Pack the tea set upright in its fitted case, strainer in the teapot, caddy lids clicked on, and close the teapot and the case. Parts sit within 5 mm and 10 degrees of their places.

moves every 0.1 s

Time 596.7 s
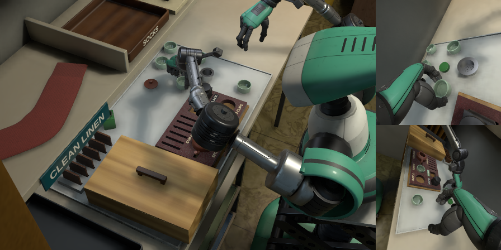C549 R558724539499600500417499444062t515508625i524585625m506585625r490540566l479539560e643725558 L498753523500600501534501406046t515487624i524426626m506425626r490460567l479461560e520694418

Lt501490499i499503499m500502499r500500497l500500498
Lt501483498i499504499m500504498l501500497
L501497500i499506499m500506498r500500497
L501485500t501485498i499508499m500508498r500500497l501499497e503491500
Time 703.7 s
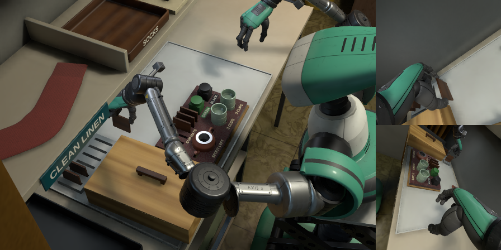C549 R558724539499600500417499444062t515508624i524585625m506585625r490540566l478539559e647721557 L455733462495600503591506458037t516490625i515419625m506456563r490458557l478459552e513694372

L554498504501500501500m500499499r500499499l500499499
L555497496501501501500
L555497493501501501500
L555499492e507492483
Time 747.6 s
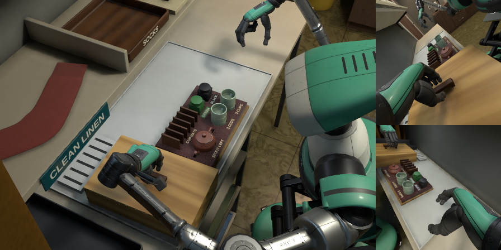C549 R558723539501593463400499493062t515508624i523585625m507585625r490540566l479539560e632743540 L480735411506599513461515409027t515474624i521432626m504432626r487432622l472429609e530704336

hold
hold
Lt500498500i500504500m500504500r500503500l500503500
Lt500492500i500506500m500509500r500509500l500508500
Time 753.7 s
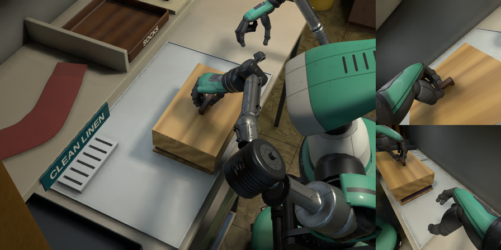C549 R558723539501593463400499493062t515508624i523585625m507585625r490540566l479539560e632743540 L518725470487599509586516451011t515467624i521441625m504442625r487442622l472443609e537670370

L500506503e500500504
L499501505e501499504
L499499506
L498500506499500500500
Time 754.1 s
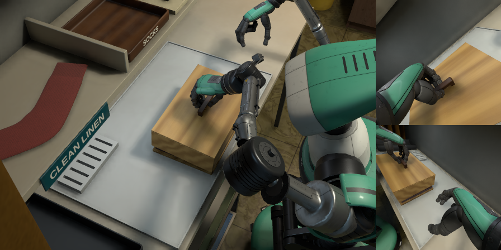C549 R558723539501593463400499493062t515508624i523585625m507585625r490540566l479539560e632743540 L517728472487599509586516451011t514467624i520441625m504442625r487442622l472443609e537670372

L497503506497500498500
L497507505495500497500
L499507503495500497500
L500504501
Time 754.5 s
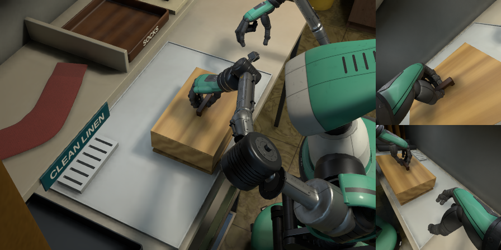C549 R558723539501593463400499493062t515508624i523585625m507585625r490540566l479539560e632743540 L516730474491600503586510450011t514467624i520441625m504442625r487442622l472443609e536672376

L501500500499501499500
L500498499
L500498499500500500500
hold
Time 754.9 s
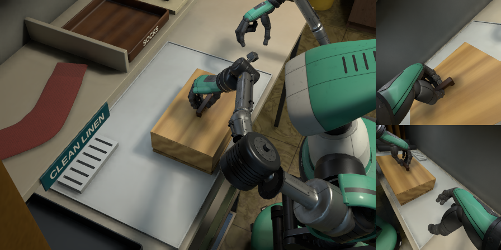C549 R558723539501593463400499493062t515508624i523585625m507585625r490540566l479539560e632743540 L516731474492600502586508450011t514467624i520441625m504442625r487442622l472443609e536672376

hold
L500500500499499500500
L500503501
L500504501
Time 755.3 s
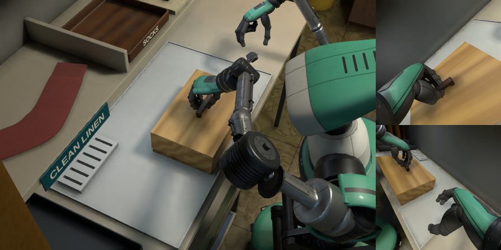C549 R558723539501593463400499493062t515508624i523585625m507585625r490540566l479539560e632743540 L516732474492600501586508450011t514467624i520441625m504442625r487442622l472443609e536673377

L500503500500500499500
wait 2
L501500500
hold
L500501500t500486495i500508497m500504498r500501500
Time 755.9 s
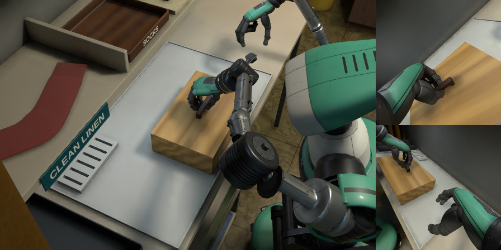C549 R558723539501593463400499493062t515508624i523585625m507585625r490540566l479539560e632743540 L516733474492600501587507450011t515468624i521441625m504442624r487442622l472443609e535673377

L500502500t500495499i500503499m500501500
Lt500501500i500499500m500499500r500499500l500499500
Lt500501500i500499500m500499500r500499500l500498500
Lt500502500i500498500m500498500r500498500l500497500
Lt500502500i500498500m500497500r500497500l500497500
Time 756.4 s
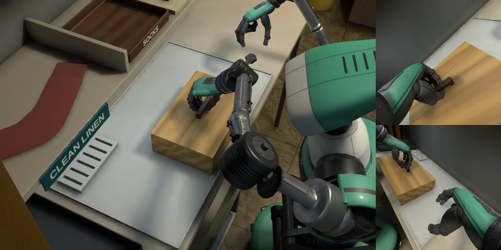C549 R558723539501593463400499493062t515508624i523585625m507585625r490540566l479539560e632743540 L516734474493600501587507450016t514470624i521439625m504440625r487441622l472440609e535674377

L501497499t500505500i500494500m500493500r500493500l500493500
L500485497500501500500t500510500i500489500m500488500r500486499l501488500
L498475493500503500500t501514500i500484500m500484500r500483499l501482500e504492488
L492477478500508500500l500484500e500496470
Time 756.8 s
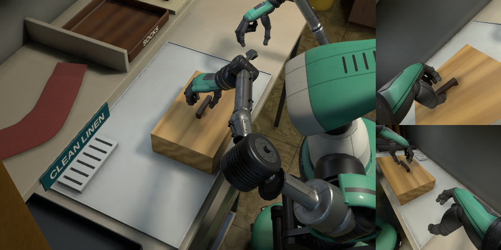C549 R558723539501593463400499493062t515508624i523585625m507585625r490540566l479539560e632743540 L515727472492600501585507448042t515482624i521425625m504425625r487424621l473424610e536672375

L487485463499513499500r501493500e495504452
L483493454499516498500e493513442
L482496453500517499500e496518442
L483499453500518499500e499523444
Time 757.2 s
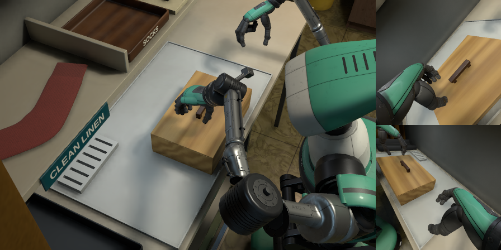C549 R558723539501593463400499493062t515508624i523585625m507585625r490540566l479539560e632743540 L509725454494600503571506430049t515486624i521421625m504421625r488420621l472418609e534676354

L483498454499518499500e502525448
L483498453499518498500e505526453
L484498453499518498500e508525458
L484499453499517499500e510524463
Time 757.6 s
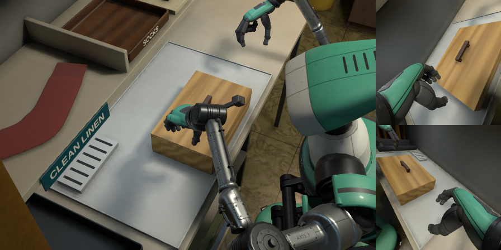C549 R558723539501593463400499493062t515508624i523585625m507585625r490540566l479539560e632743540 L503724434496600503551504414049t515486624i521421625m504421625r488420621l472418609e537686333

L483499454499517499500e510522470
L483498454498518499500
L484498454498518499500
L484499454499518499500
